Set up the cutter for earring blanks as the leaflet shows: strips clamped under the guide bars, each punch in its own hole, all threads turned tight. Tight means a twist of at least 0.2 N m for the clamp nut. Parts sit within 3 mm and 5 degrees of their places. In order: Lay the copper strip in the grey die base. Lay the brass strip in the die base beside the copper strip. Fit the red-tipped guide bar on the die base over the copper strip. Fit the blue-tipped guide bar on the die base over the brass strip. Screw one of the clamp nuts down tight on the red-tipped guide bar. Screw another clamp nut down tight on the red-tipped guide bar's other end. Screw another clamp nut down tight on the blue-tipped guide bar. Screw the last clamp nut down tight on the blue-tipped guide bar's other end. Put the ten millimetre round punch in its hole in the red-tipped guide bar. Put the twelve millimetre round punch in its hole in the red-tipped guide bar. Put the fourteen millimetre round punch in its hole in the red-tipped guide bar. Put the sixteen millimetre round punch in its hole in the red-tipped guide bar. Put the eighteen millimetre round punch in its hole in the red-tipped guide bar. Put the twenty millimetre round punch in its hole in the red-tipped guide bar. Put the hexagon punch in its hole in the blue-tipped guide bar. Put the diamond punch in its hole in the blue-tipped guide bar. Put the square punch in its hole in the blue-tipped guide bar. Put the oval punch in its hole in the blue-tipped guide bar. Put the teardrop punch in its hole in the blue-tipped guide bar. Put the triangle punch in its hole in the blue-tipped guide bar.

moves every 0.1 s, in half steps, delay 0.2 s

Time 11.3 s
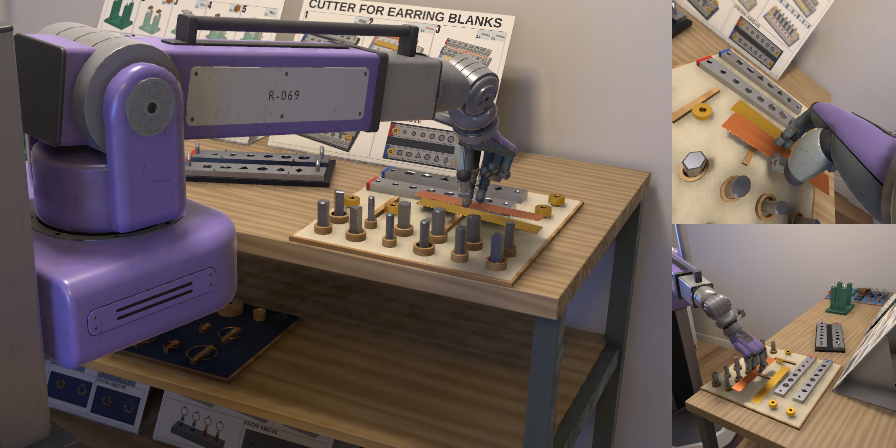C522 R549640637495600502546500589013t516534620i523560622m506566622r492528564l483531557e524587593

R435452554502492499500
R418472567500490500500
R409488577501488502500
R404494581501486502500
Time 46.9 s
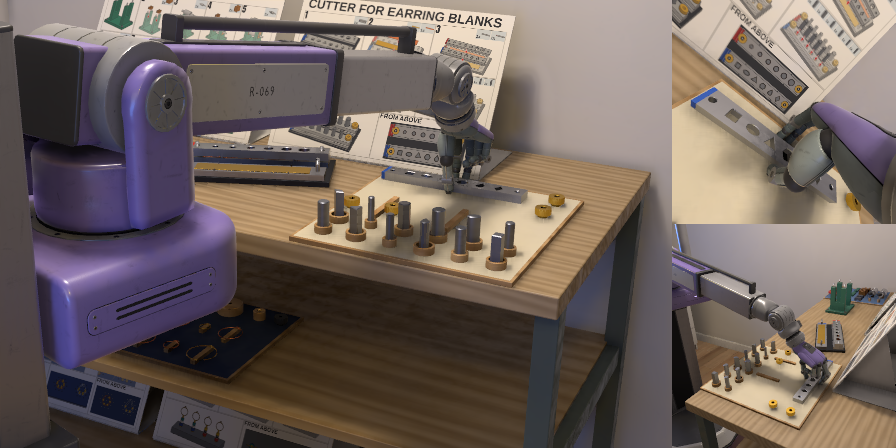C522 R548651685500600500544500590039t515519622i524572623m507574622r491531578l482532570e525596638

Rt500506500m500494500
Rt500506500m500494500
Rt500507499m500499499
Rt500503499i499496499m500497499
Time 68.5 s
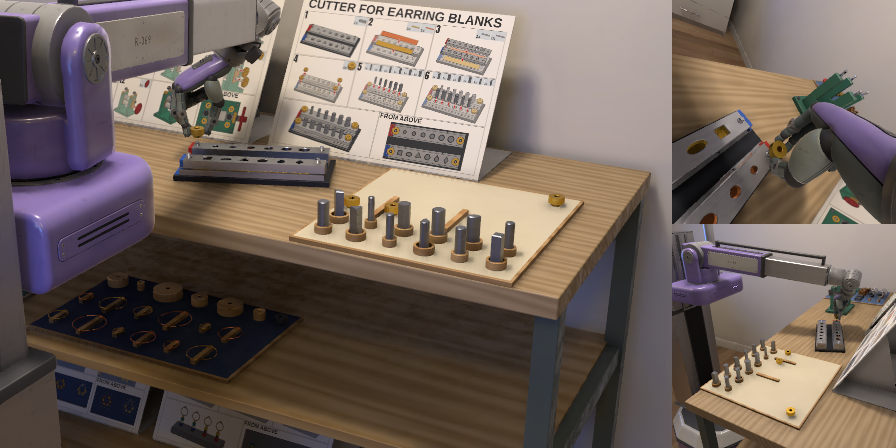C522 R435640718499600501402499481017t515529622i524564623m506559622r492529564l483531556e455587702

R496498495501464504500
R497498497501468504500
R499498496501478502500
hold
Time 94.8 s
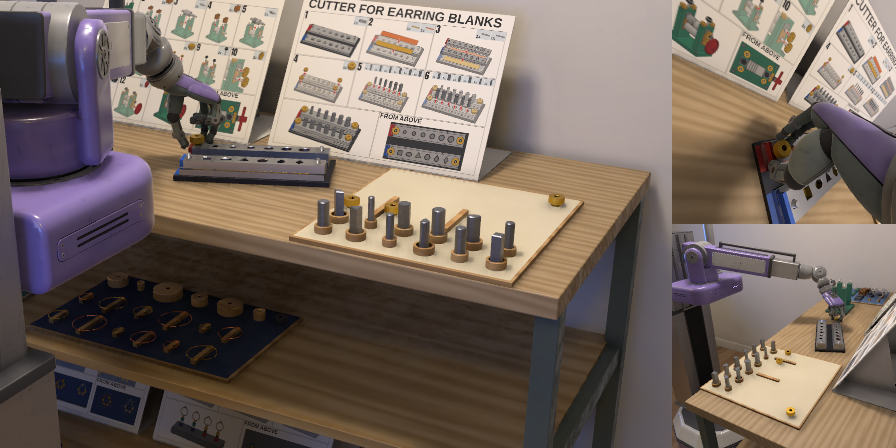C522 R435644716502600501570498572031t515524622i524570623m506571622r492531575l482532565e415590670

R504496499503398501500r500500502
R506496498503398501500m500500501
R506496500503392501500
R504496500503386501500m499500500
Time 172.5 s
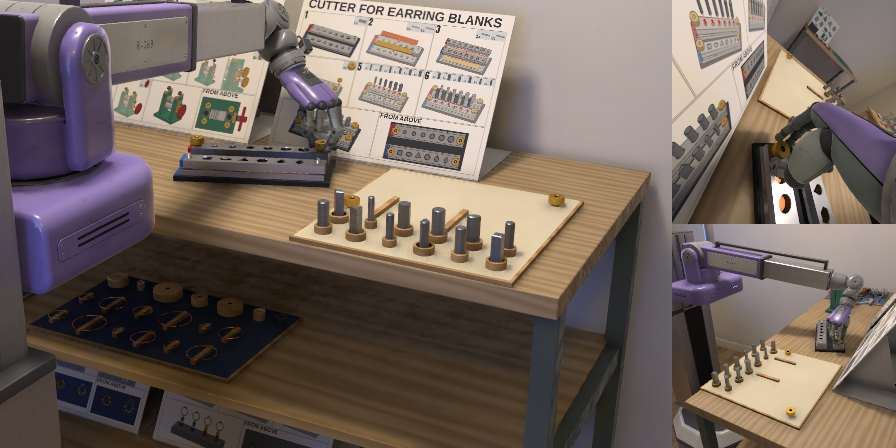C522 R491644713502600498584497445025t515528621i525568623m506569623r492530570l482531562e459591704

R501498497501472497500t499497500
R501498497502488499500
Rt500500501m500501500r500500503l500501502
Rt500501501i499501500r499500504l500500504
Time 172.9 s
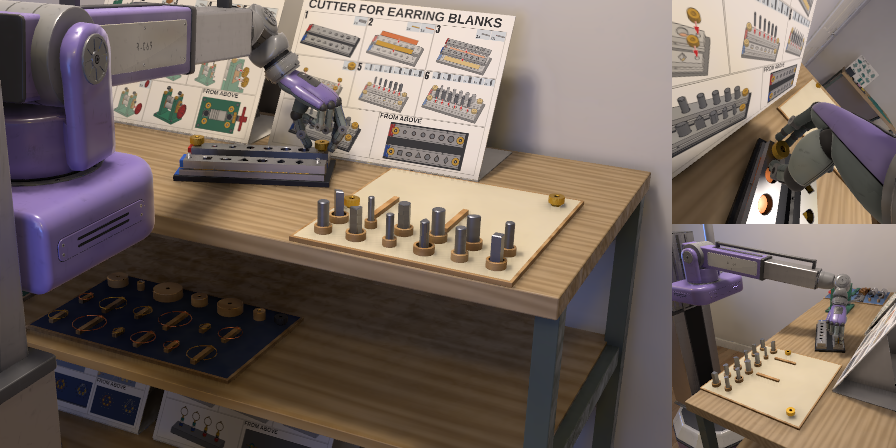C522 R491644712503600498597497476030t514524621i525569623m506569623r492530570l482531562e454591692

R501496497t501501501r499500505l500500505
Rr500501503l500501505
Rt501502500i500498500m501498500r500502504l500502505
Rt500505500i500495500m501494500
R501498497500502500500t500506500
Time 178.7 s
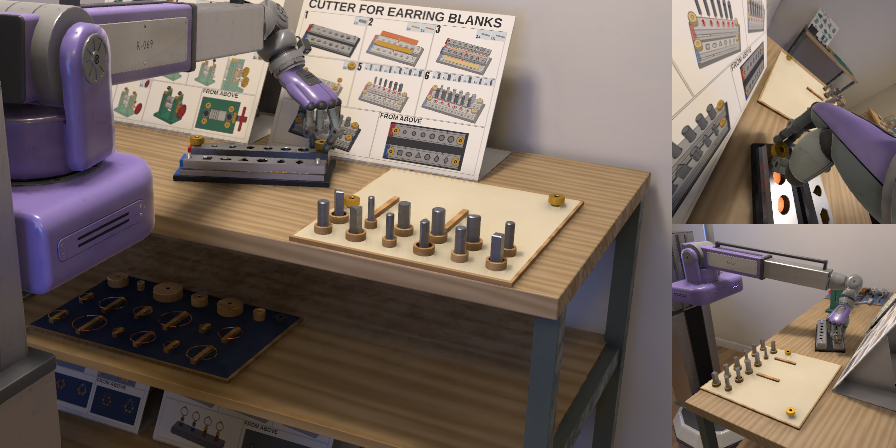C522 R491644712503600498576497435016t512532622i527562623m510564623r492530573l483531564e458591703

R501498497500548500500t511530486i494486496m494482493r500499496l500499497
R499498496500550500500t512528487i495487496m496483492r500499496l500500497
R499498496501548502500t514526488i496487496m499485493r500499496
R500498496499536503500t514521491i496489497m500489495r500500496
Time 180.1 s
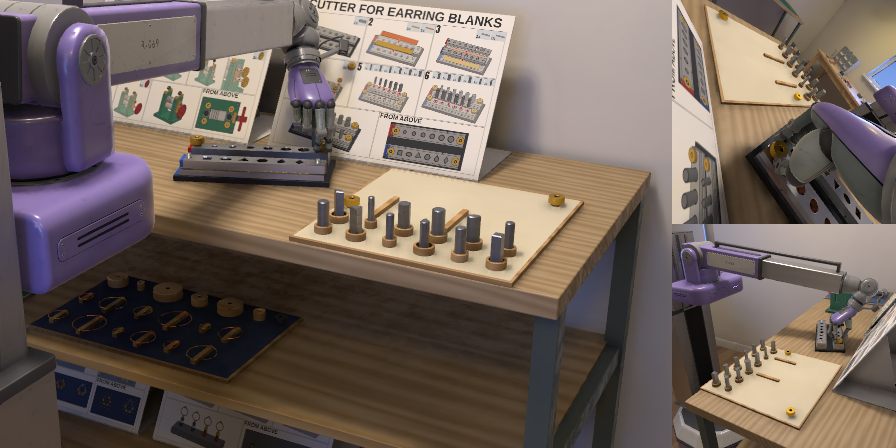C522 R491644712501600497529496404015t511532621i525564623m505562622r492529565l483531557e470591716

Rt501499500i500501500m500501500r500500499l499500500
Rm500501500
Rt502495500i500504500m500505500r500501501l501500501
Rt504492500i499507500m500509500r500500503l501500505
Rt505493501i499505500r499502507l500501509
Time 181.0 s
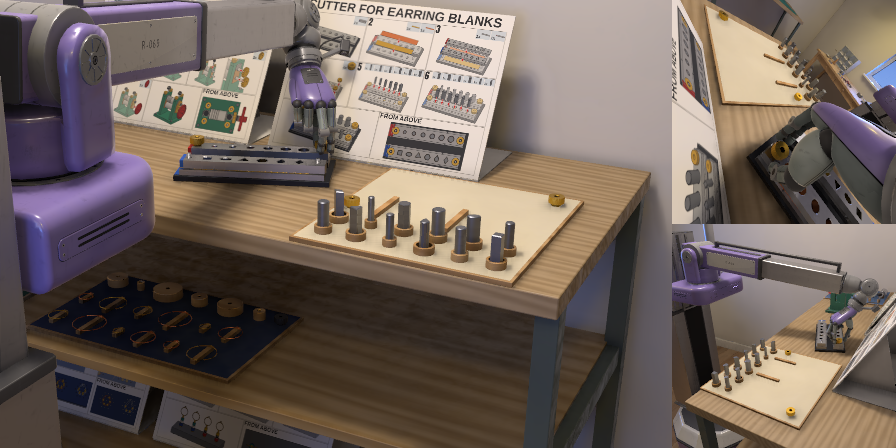C522 R491644712501600497528496404035t514522622i524572623m506573623r492530572l482531563e471591716

Rr500501503l501501504
Rr500501503
Rl500501502
Rl500501502
Rt500498500i500503500m500503500
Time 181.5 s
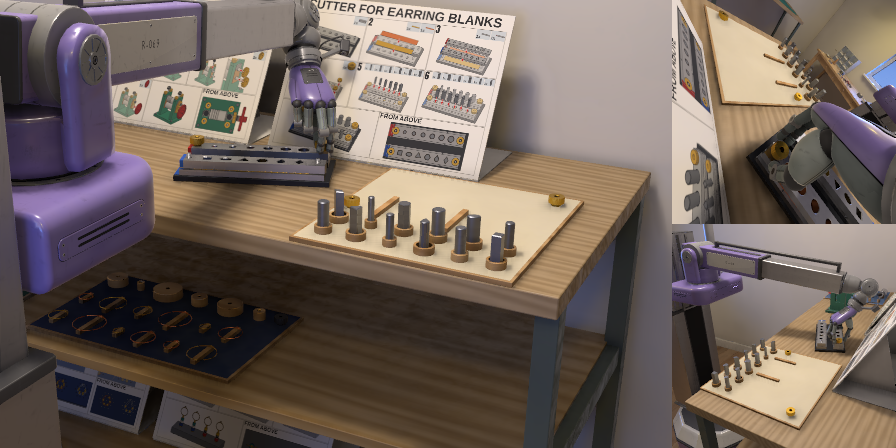C522 R491644712501600497528496404033t515523622i524571623m506572623r492531577l483531569e471591716

R501494497
R501488497
R501480497
R501472497
R505468496500496500500
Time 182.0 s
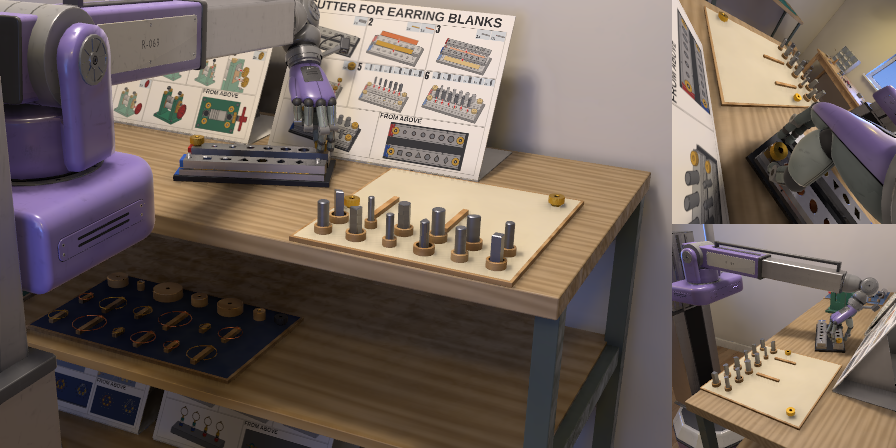C522 R491643712501600497528496404037t515521622i524574623m506574623r492531578l482532570e471591716

R514468491500490500500
R535478480500474500500
R561490468501458502500
R592498455501436502500
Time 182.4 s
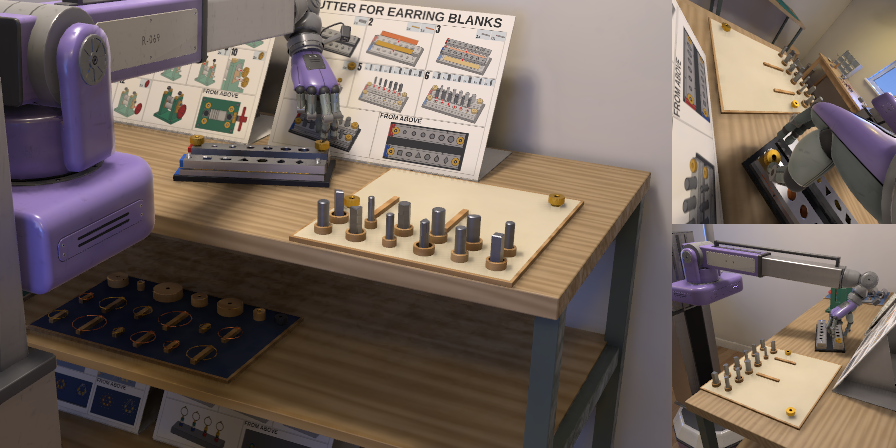C522 R493637711502600497533496406038t515521622i524574623m506574623r492531578l482532570e471586715

R614500444502420499500
R627502435502408499500
R631504433502406499500
R633508433502404499500
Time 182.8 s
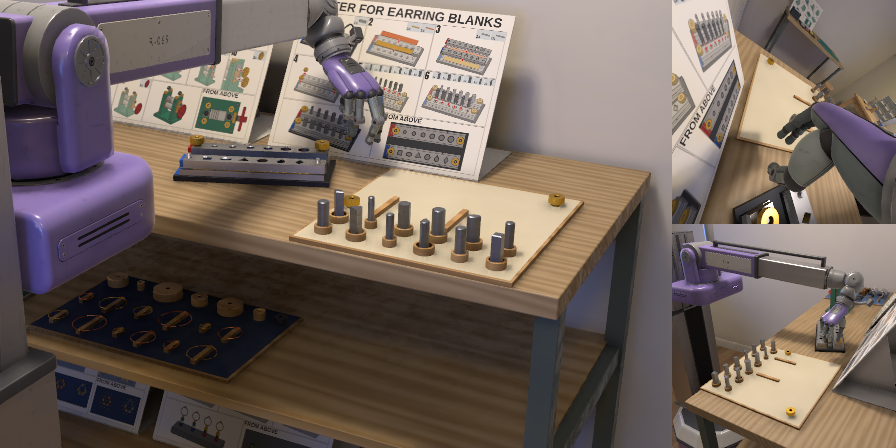C522 R512637702501600498572498431038t515521622i524574623m506575623r492531578l482532570e477585700

R633510433502404499500
R633508433502404499500
R633508435504404499500
R633510435504404499500
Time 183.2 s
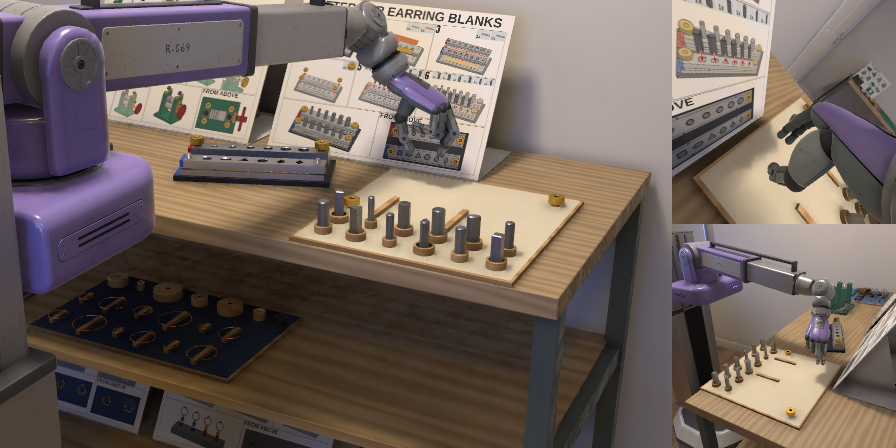C522 R539639689500600499600500490038t515521622i524574623m506575623r492531578l482532570e494586672

R637510431504404499500
R633508435504408499500
R628508437504412499500
R606506447504426499500
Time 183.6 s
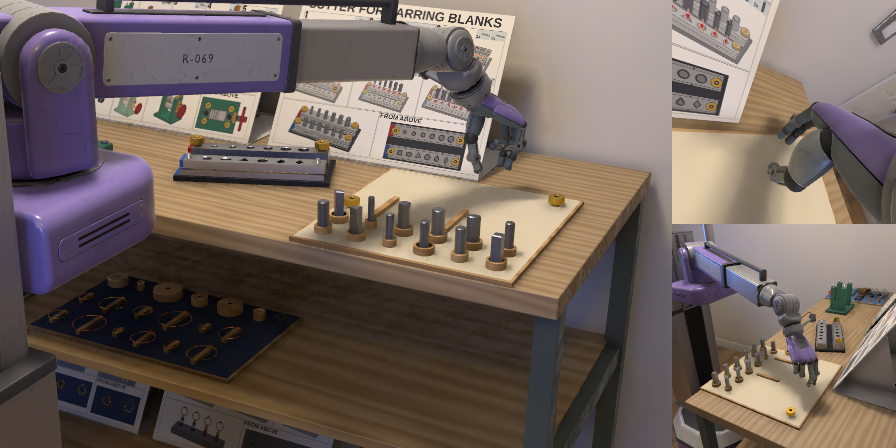C522 R565641677500600499584501554038t515521622i524574623m506575623r492531578l482532570e521587646

R583504460502442499500
R550502475502464499500
R527502486502480499500
hold
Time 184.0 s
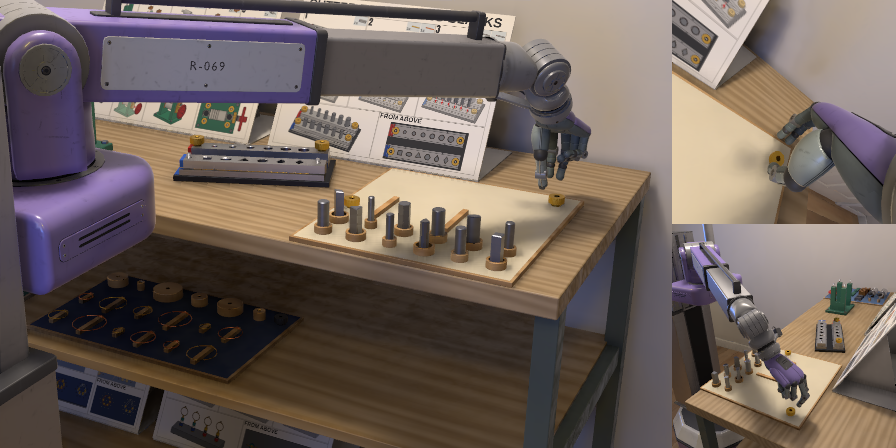C522 R586643667500600500549500587038t515521622i524574623m506575623r492531578l482532570e551589630

hold
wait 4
R498498501
hold
hold
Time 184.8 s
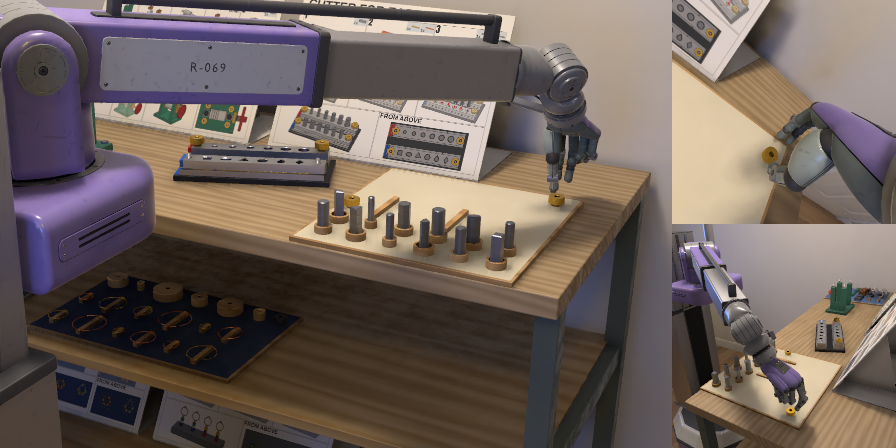C522 R588643666500600500545499590038t515521622i524574623m506575623r492531578l482532570e556590628

hold
R497502499
R499510498
R499518498498500501500
R499524498
R497524499
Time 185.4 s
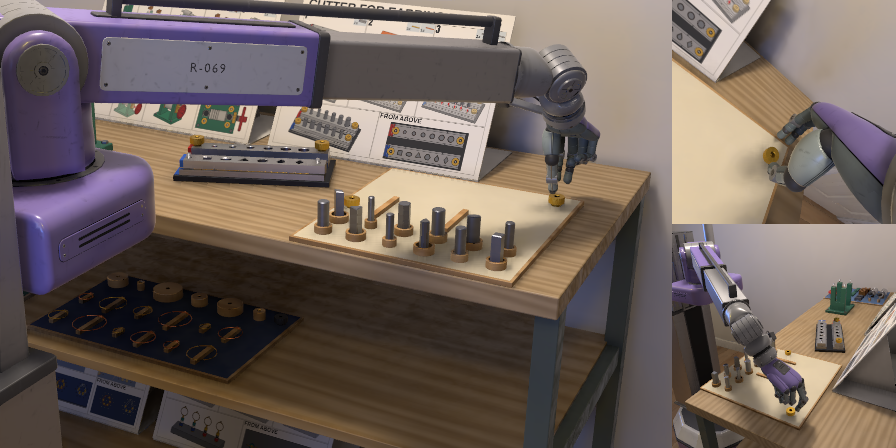C522 R587644667500600500545499590038t515521622i524574623m506575623r492531578l482532570e556591628

R497520499
R499514498
R499508498
hold
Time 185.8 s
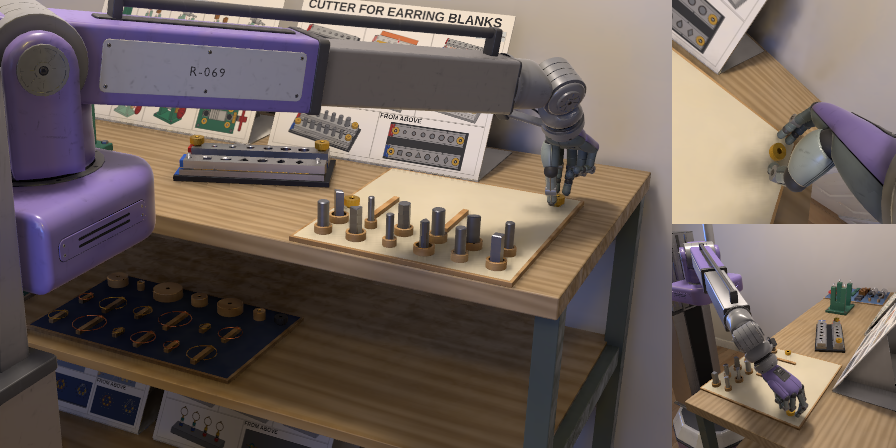C522 R587649666500600500545500590038t515521622i524574623m506575623r492531578l482532570e556595628

hold
hold
Rt500504500i500499500m500497500
Rt500505500i500497500m500496500
Rt500505500m500496500
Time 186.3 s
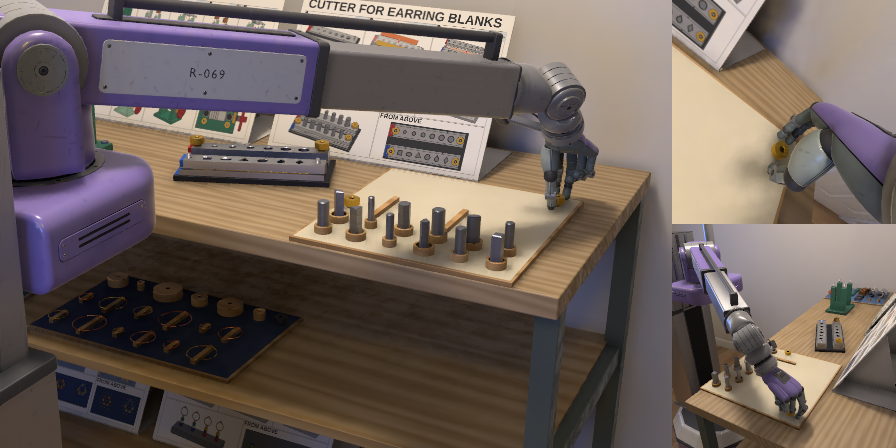C522 R587651666500600500545500590038t515521622i524574623m506574623r492531578l482532570e556596628

Rt500504500i500497500m500496500
Rt500503500m500496500
Rt500503500i500498500m500496500
Rt500503500i500498500m500496500
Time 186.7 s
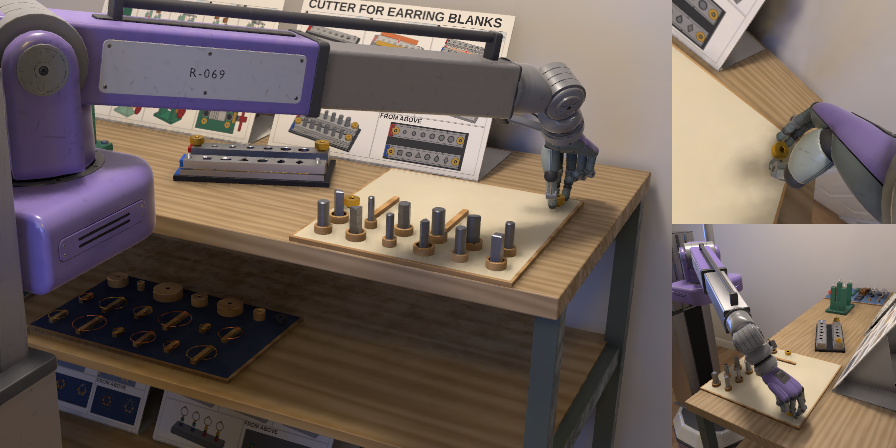C522 R587651666500600500545500590027t515527622i524571623m506569623r492531578l482532570e556596628

Rt500504500m500496500
Rt500504500i500498500m501500500
Rt500499500i500498500
Rm500501500
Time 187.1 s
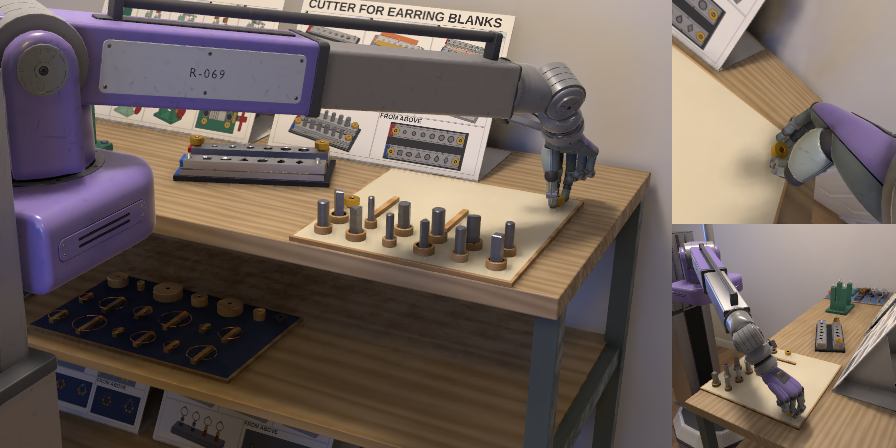C522 R587651666500600500545500590022t515530622i524569623m506566623r492531578l482532570e556596628

Ri500498501
Ri500497501
Ri500495500
Rt500503499i500497499m500498499
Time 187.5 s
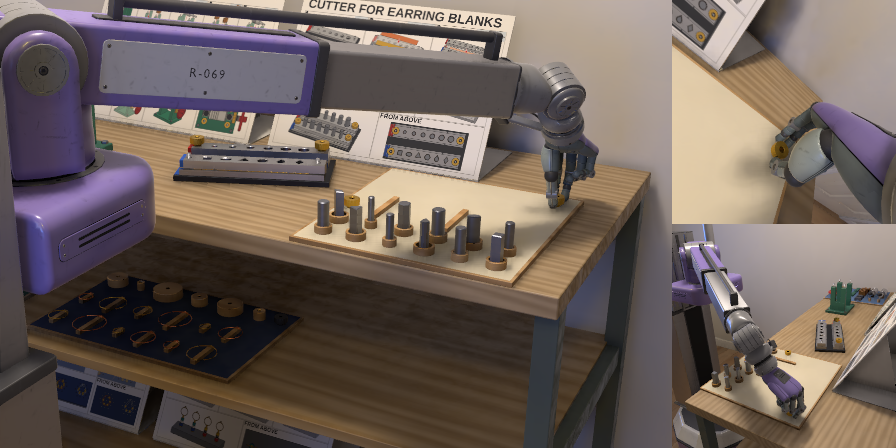C522 R587651666500600500545500590023t515529622i524567623m506567623r492531578l482532570e556596628

Rt501508498i499495499m500496499r500499497l500500499
Rr500499496l501499496
Rm500497499r500499496
Rt501508498i499495499m500496499r500499496l502499496
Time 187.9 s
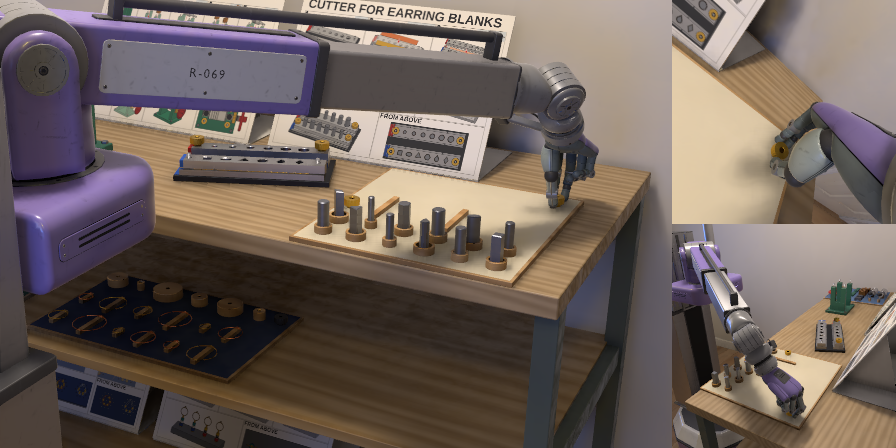C522 R587651666500600500545500590020t515529622i524564623m506566623r492531577l482532569e556596628

Rt501510498i499494499r500499496l501500496
Rt501511497r500499496l501500496
R499494498r500499496l501500496
R500488500m500495498r500499496l501500496
R499480498r500499496
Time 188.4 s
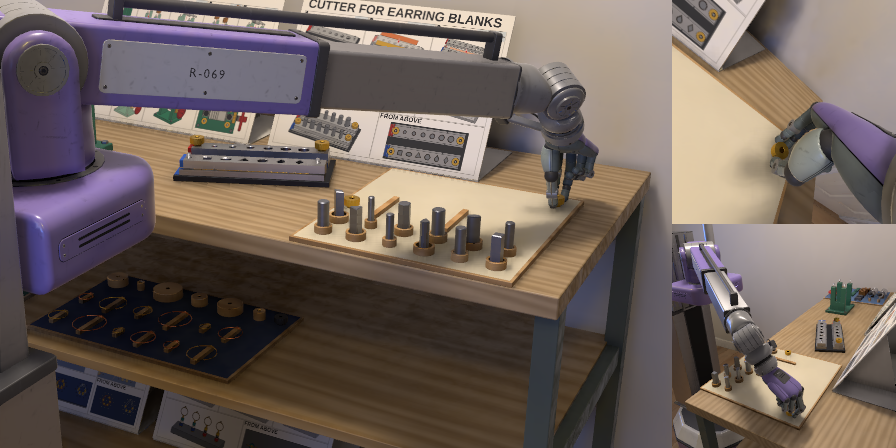C522 R587651666500600500545500590019t515530622i523564623m506565623r492530572l483531563e556596628

R497472499r500499496l500500497
R497466499r500500496
R498466501
R499472498
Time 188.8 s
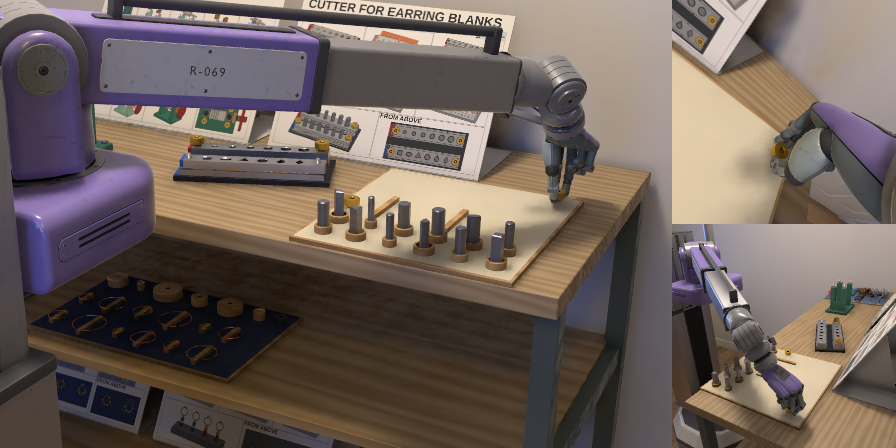C522 R587648666500600499545500590019t514530622i523564623m506565623r492528568l484531558e556593628

R499482498r500500497
hold
hold
hold
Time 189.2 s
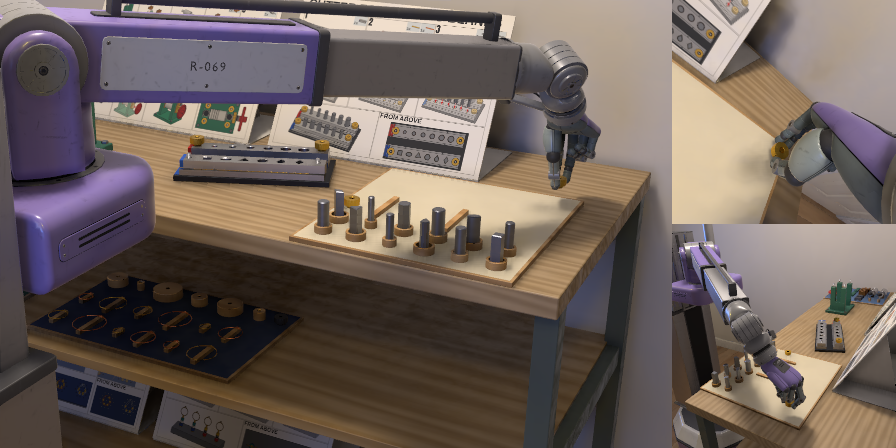C522 R587643666500600499545500590019t514530622i523564623m506565623r492529565l483531557e556589628

R494488500500498500500
R487480501500494500500
R470480505502486499500
R450486510500476500500
R424492514500462500500
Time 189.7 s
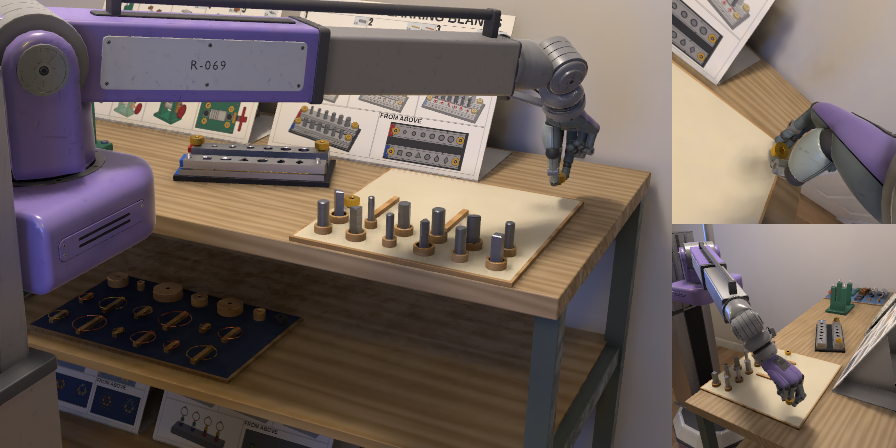C522 R586641666500600499543501590019t514530622i523564623m506565623r492528564l483531556e556587628

R400494519500450500500
R381498524500440500500t502513496i499493499m500495498
R373498527500436500500t503514495m499494498
R369498526500432500500t503515494i499492498
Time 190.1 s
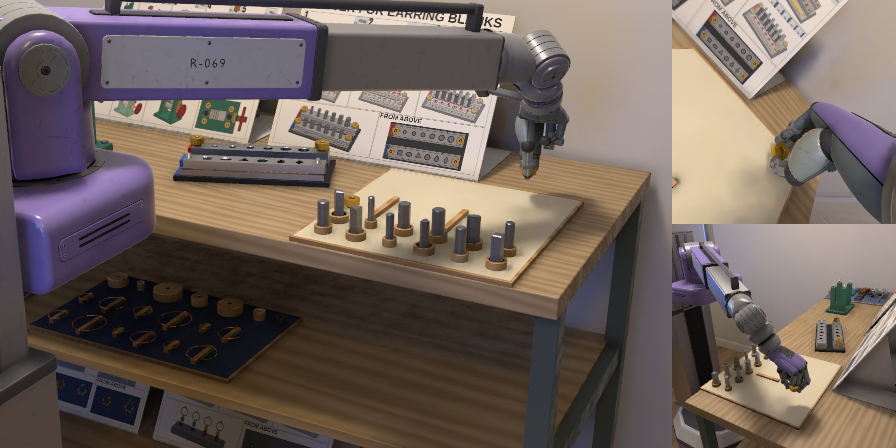C522 R573639669501600500520500598019t514530622i523564623m506565623r492528564l483531556e548586629

R369498526500432500500t502515495
R371498525501432502500m500493497
R369498526501432502500
R369498526501432502500
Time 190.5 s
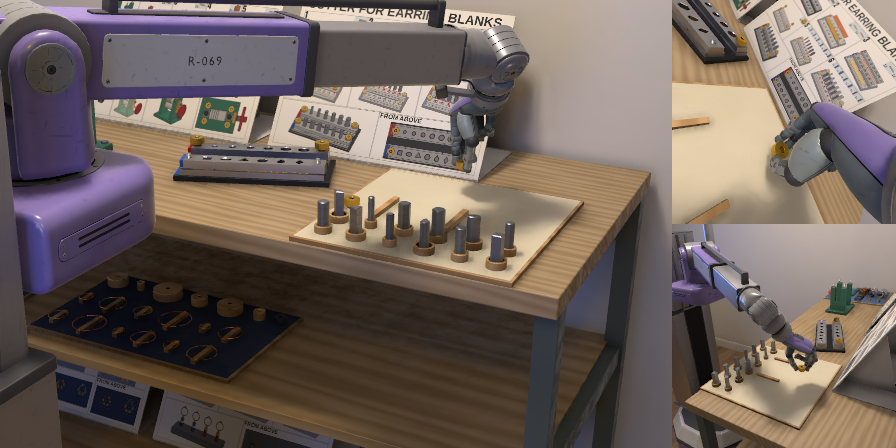C522 R547639675503600500475501597018t515531621i524564623m505565623r492528564l483531556e536586635

R371498527500434500500
R371498527500434500500
R369498526499434503500
R367498527499432503500
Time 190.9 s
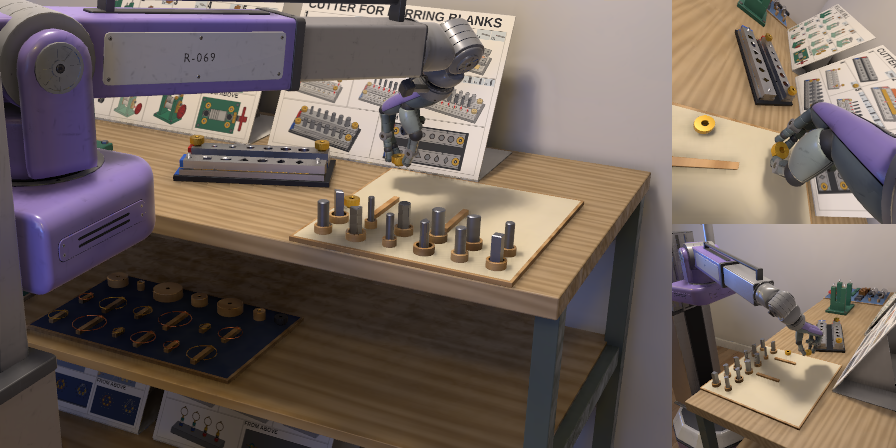C522 R521639681503600502434501575018t515531622i524564623m506564622r492528564l483531556e522586645

R369498526501432502500
R371498525501432502500
R369498526500432500500
R369498528500434500500
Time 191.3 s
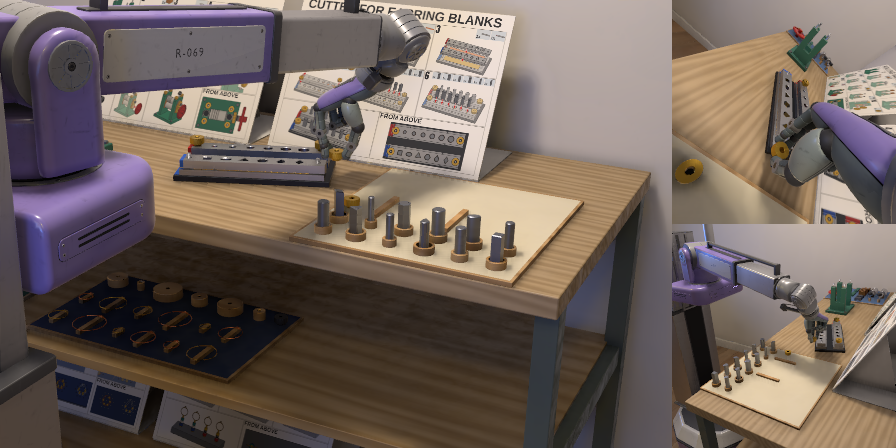C522 R495639686502600503407501538018t515531622i524564623m506564622r492528564l483531556e505585659

R369498526501434502500
R369498526499432503500
R371498525499432503500
R379498524500438500500
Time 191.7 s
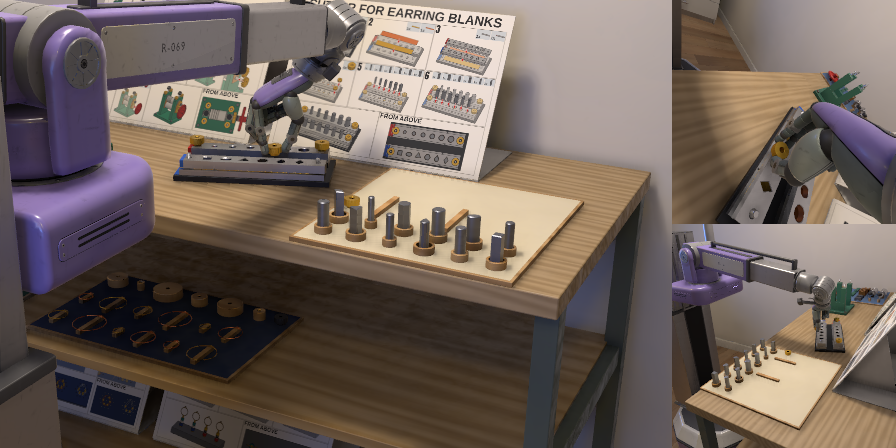C522 R469639692501600504400501492018t515531622i524564623m506564622r492528564l483531556e483585674

R389498523500444500500
R411498519501454502500
R434498512501464502500
R462498506501480502500
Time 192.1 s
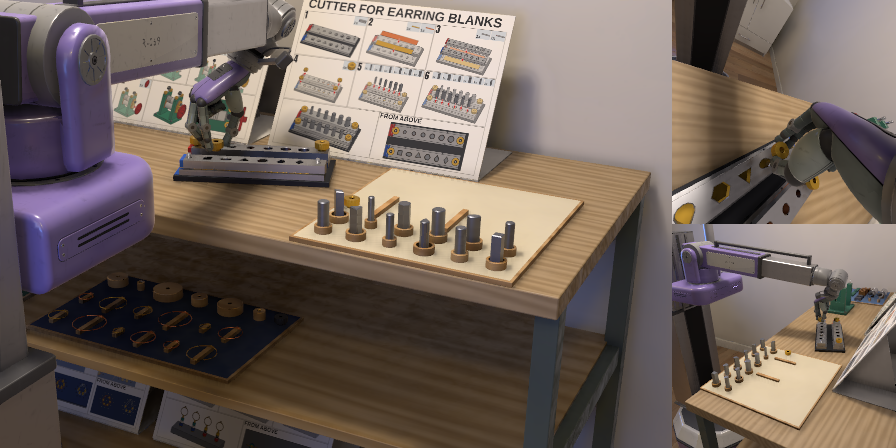C522 R444639697500600504413502450018t515531622i524564623m506564622r492528564l483531556e458585689

R481498501501490502500
R496498500
Rt500509497i499494499m500496499
hold
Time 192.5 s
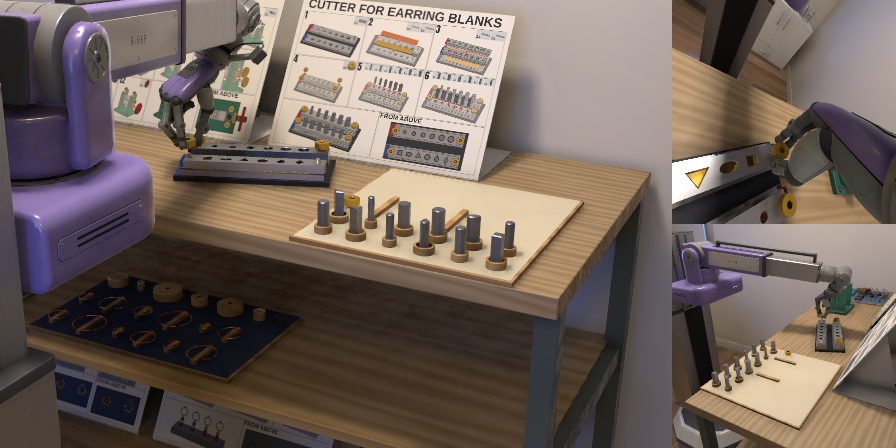C522 R434639699498600504424501435018t515531622i524564623m506564622r492528564l483531556e448586694

hold
hold
hold
R502498495
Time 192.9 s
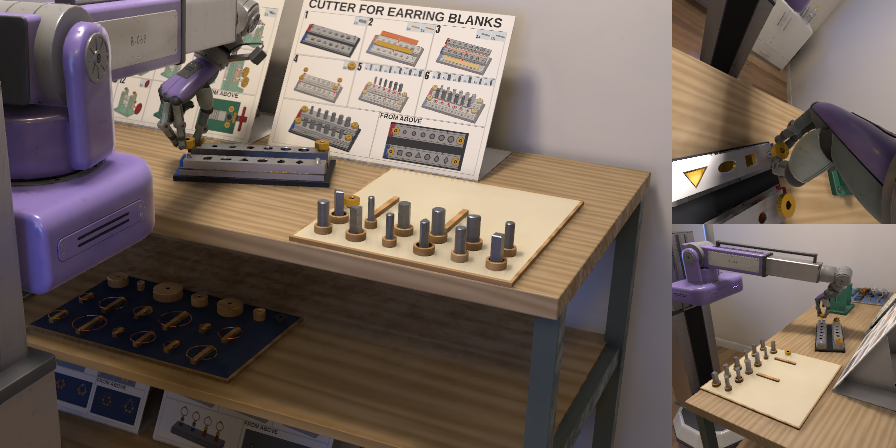C522 R434639699498600504424501435019t514530622i524564623m506565623r492528564l483531556e448586694

hold
hold
hold
R502500499498500501500t502510497
R504502499
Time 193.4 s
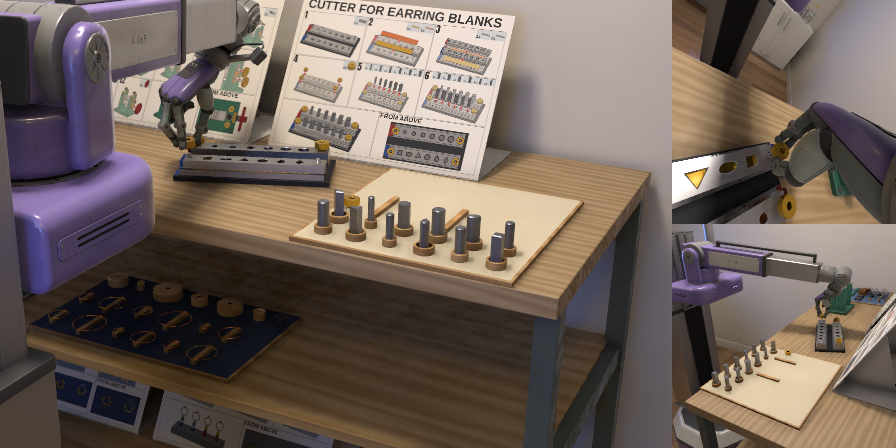C522 R434639699498600504424501435019t514530622i524564623m506565623r492528564l483531556e448586694

R504506499
R501508497
R501508497
R501506497
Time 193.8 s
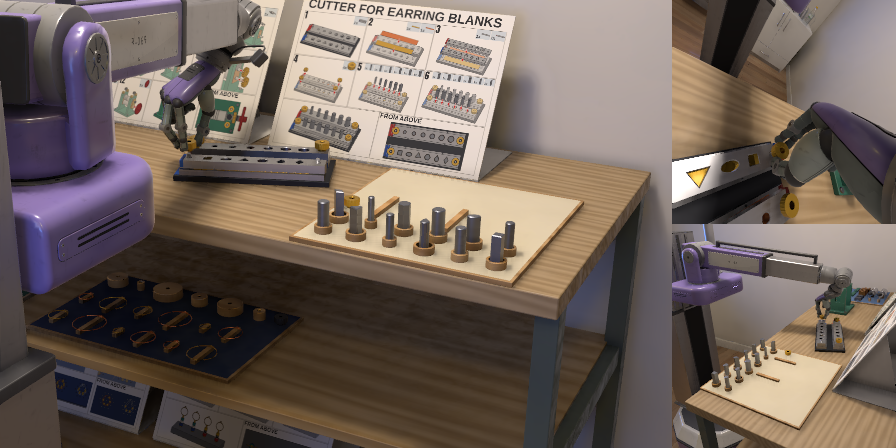C522 R435640699498600503424500435019t514530622i524564623m506565623r492528564l483531556e448587694

R501504497
R501502497
R501500497
hold
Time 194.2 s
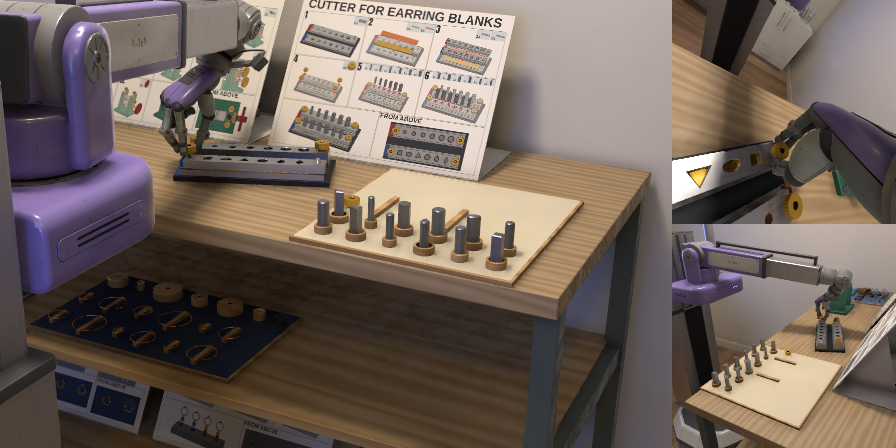C522 R435642699498600503424500435019t514530622i524564623m506565623r492528564l483531556e448588694

hold
R501498497500516500500t503515495i499492498m500492497r499501499
R501498497500536500500t504520493i498489497m500490496
R500498496502568499500
R500498496502596499500t504522492i498487497m500489496r500500498
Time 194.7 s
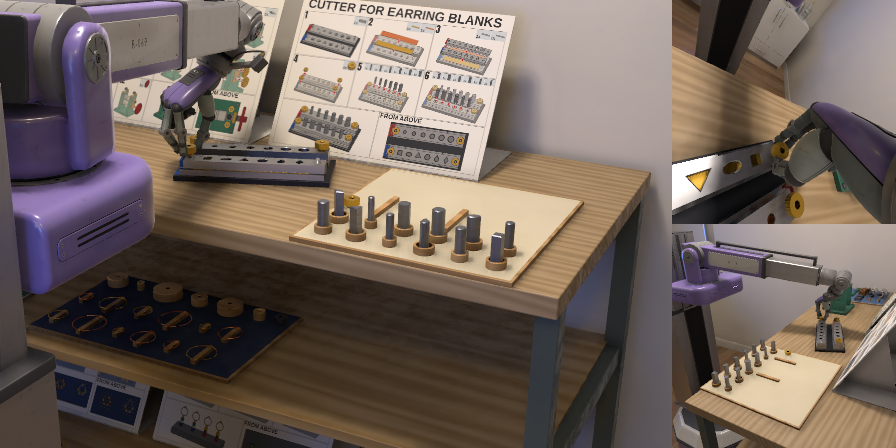C522 R435642699498600503419500441018t514530622i524564623m506565623r492529565l483531556e449588694

R500498496502614499500t504525490i498486496m500487495
R499498496503616501500t505527488i498484496m499486494
R499498496503618501500t505529487i497484495m499485493
R499498498502616499500
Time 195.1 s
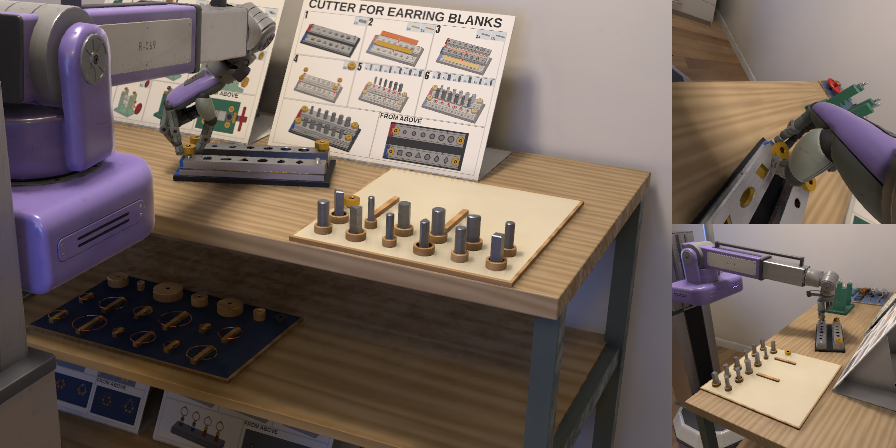C522 R434642699501600503400501503017t514531622i524563623m506564623r492529564l483531556e454588679

R499498498502618499500m500486494
R499498498502616499500
R499498498502616499500
R499498498503612497500
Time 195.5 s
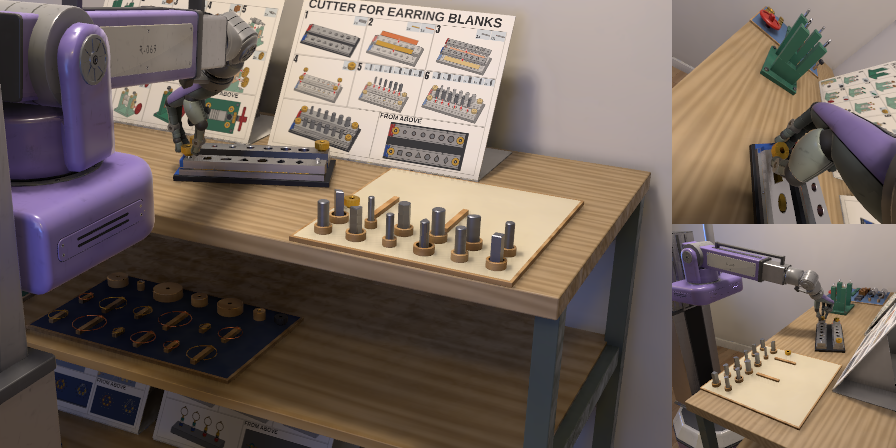C522 R434642699503600501434501575017t514531622i523563623m506564622r492529564l483531556e448588659

R499498498503608497500
R499498498503604497500
R500500500502604499500
R500500500501608497500
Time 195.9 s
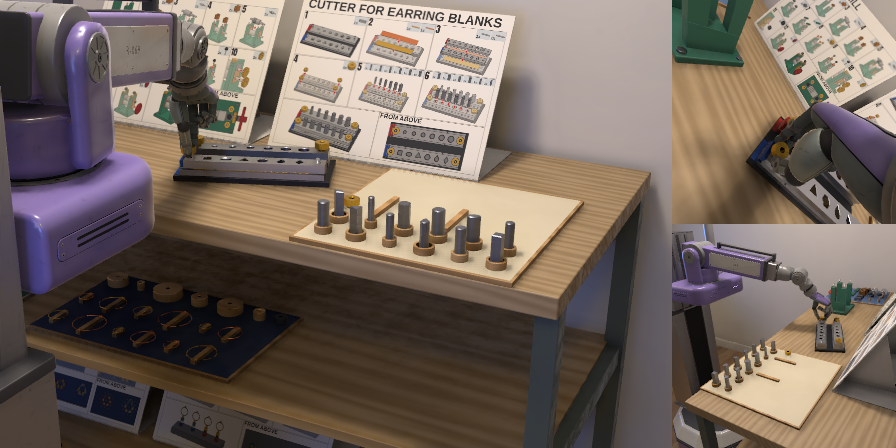C522 R434642699504600498505501600017t514531622i524564623m506564622r492529564l483531556e432587648

R502498499501612497500
R502498499500614496500
R502498499499618498500
R503498501499618498500
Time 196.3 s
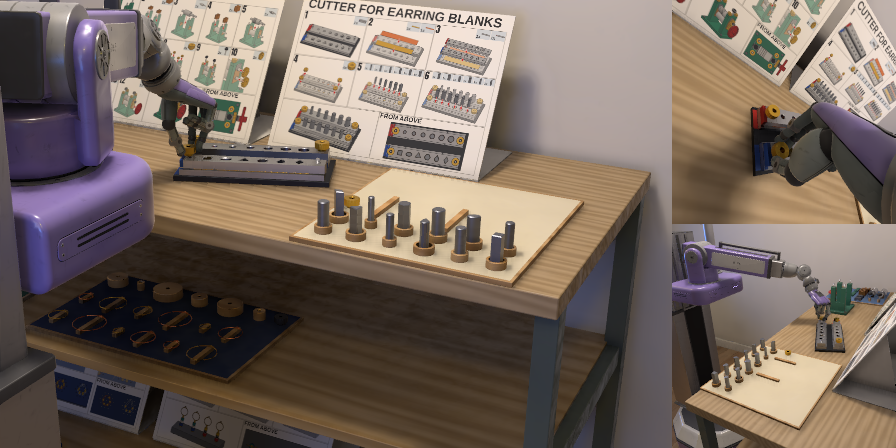C522 R434642699502600497572501570017t514531622i524564623m506564622r492529564l483531556e417587652

R502498499497618499500
R504498499497618499500
R504498499497616499500
R504498499497618499500
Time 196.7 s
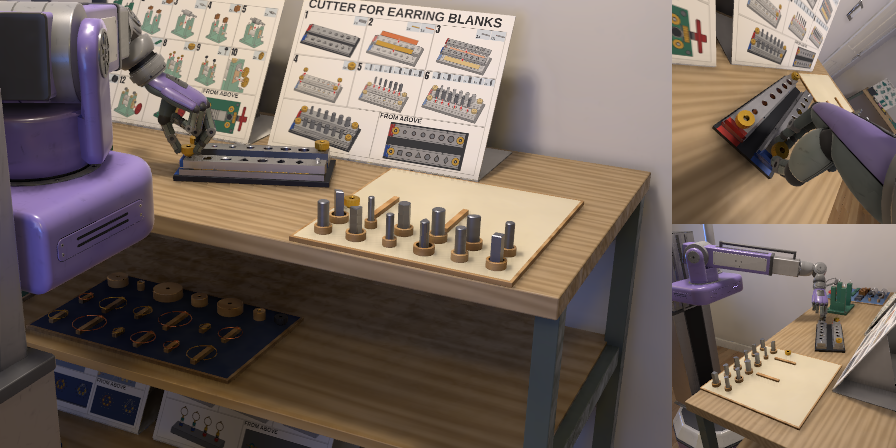C522 R434642699499600497600501495017t514531622i524564623m506564622r492529564l483531556e408588671

R504498499497600499500
R502498499497572499500
R501498497498544501500
R501498497
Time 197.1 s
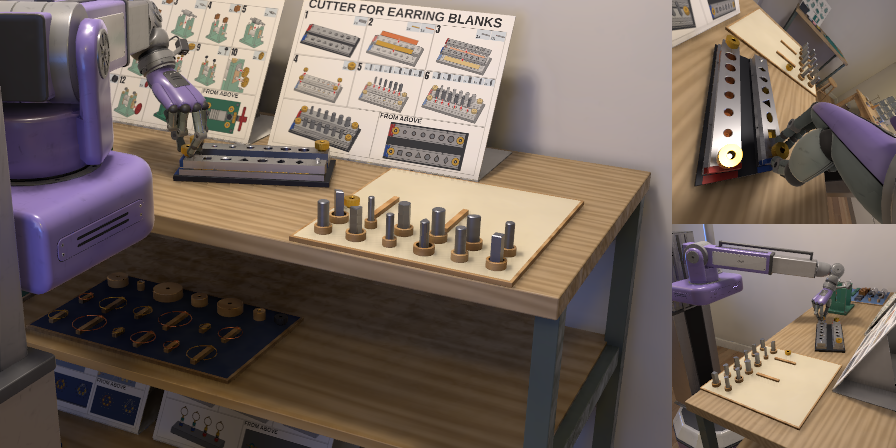C522 R434643699498600498571500429017t514531622i523563623m506564622r492529564l483531556e412588691

Rt506528487m499485493
Rt505521492i498488497m500489496
Rt505520492
Rt503516495i499491498m500492497
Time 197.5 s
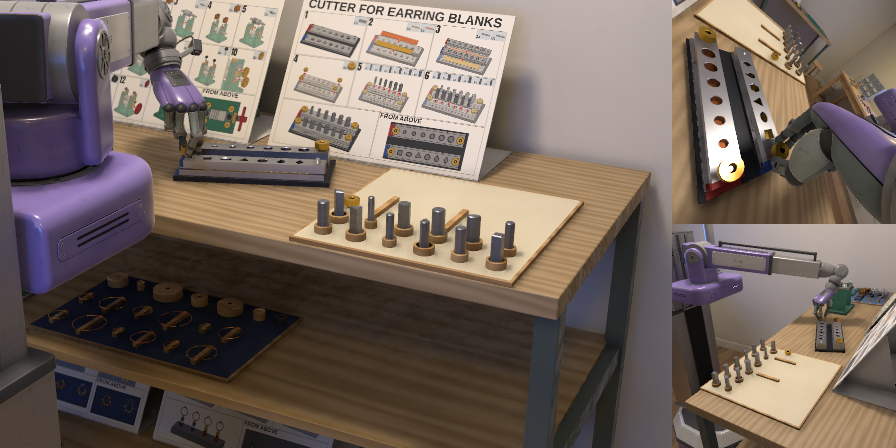C522 R434643700497600498561500421017t514531622i523563623m505564622r492529564l483531556e415589695

R501500497t501506499i500497500m499497499r500500499
R503500497500496500500t499500500i499500500m499500500r501500500l501500500
R501500497500484500500i499501500m500501500r499500500l500500499
R501500497500466500500t500500499r499500500l499500500
R501500497500436500500t500500499i500501499m500501499l500500501
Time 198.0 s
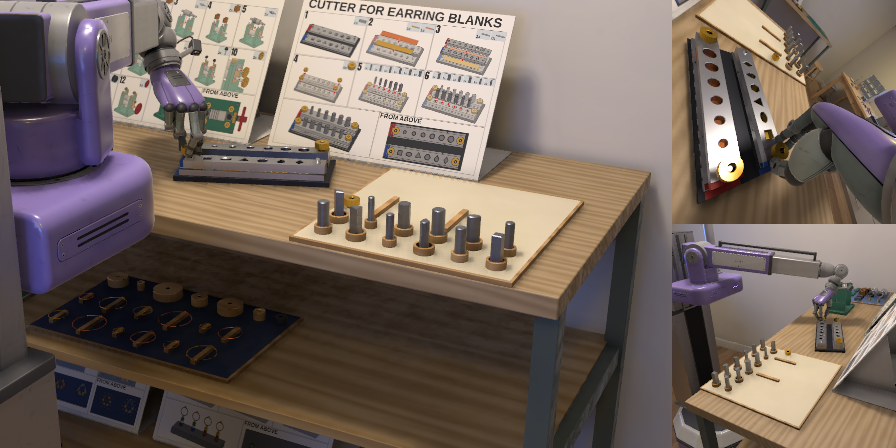C522 R434643699497600497563500422020t514529622i523564623m505565623r493529564l483531556e415589695

R501500497500408500500t500498499i500503499m500503499l500500501
R499498496500392500500t500495500i500505500m500506500r500500503l500500502
R499496496500386500500m500505501r500501507l500500508
R499496496502382499500t501498500m501502501r500501505
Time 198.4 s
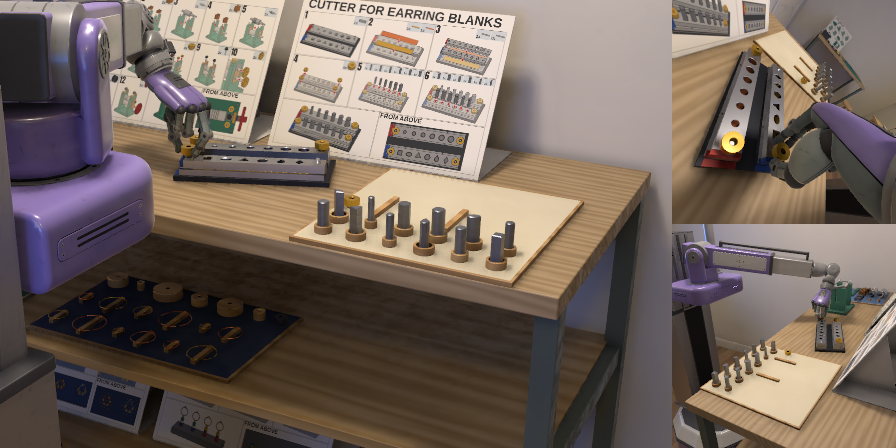C522 R435643699498600496592500461025t514527622i523566623m505567622r492529565l482531556e410589686

R500498496502384499500t501500500i501501500l500501508
R500498496503384501500t500501500r500501503l500501504
R501498497503386501500r500501503
R501496497503388501500t500501500r500501503l500501502
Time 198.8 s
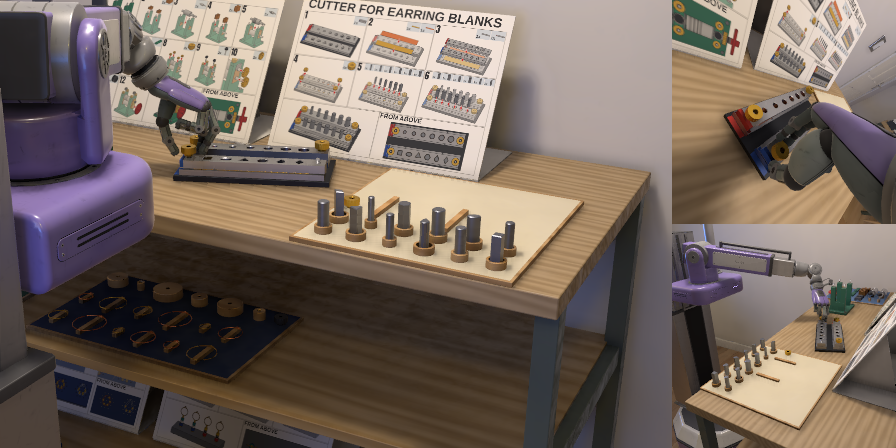C522 R434643699502600495592501540031t515524622i524570623m506571623r492530571l482531565e409588665

R501496497503390501500r499501503l500501502
R501496497503394501500r499501503l500501502
R503498497503396503500l500501502
R503498497503398503500r500500502
